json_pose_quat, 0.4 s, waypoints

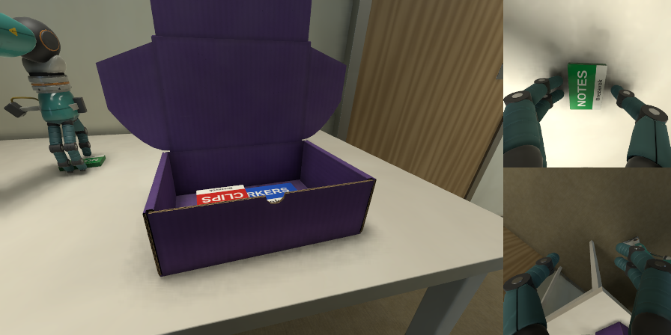R 341 -618 132, 0 0 -100, -90 44 0, 84, tips 0 -51 146, 12 50 146, -12 50 146. L 654 397 18, 5 0 -100, 93 36 4, 71, tips 0 45 146, 12 -43 146, -12 -43 147. Base. Head 0 24. Camera 192 0 199, 91 0 -41, 0 -100 0
{"right": {"position": [0.341, -0.618, 0.132], "rotation": [0.000, -0.528, 0.849, -0.003], "gripper": 0.084, "thumb": [0.000, -0.051, 0.146], "index": [0.012, 0.050, 0.146], "middle": [-0.012, 0.050, 0.146]}, "left": {"position": [0.654, 0.397, 0.018], "rotation": [0.021, 0.564, 0.826, 0.013], "gripper": 0.071, "thumb": [0.000, 0.045, 0.146], "index": [0.012, -0.043, 0.146], "middle": [-0.012, -0.043, 0.147]}, "base": [0.000, 0.000, 0.000], "head": [0.000, 0.420]}

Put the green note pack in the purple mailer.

{"right": {"position": [0.342, -0.618, 0.132]}, "left": {"position": [0.655, 0.397, 0.015], "rotation": [0.023, 0.564, 0.826, 0.014], "gripper": 0.059, "thumb": [0.000, 0.038, 0.146], "index": [0.012, -0.038, 0.146], "middle": [-0.012, -0.037, 0.147]}}
